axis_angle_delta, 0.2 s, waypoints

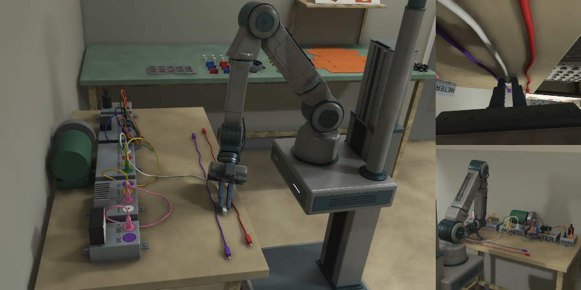R 425 200 818, 22 74 -63, -97 15 -17, 11. Base. Camera 715 1209 1580, -22 -85 -48, -97 22 5

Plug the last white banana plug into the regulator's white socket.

position: 0.1 -0.1 0.2; rotation: -0.74 -0.42 0.53 1.4; gripper: 0.0
base: 0.0 0.0 0.0
